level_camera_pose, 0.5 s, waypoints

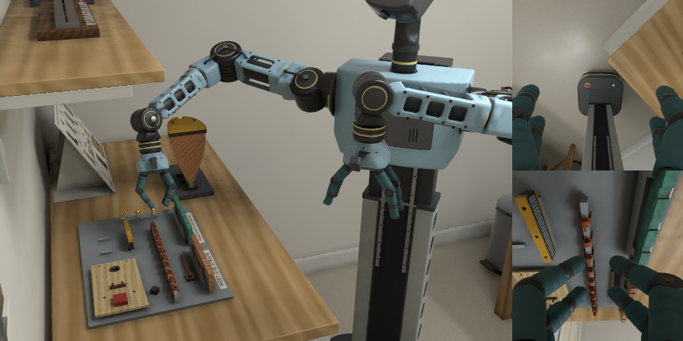R -270 699 1343, 12 94 -33, 95 -1 30, 22, tips 19 -19 131, 19 20 131, -19 20 131, -19 -20 131. L 207 511 978, 0 100 0, -90 0 44, 112, tips 19 66 131, 19 -66 131, -19 -66 131, -19 66 131. Base. Camera 822, 0 41 91, 100 1 0
R433675586512594467595499530022t500500500i500500500m500500500r500500500 L552628495500600500410500544112t500500500i500500500m500500500r500500500 B500500500

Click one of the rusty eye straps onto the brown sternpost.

R429681586512593466595500532022t500501500
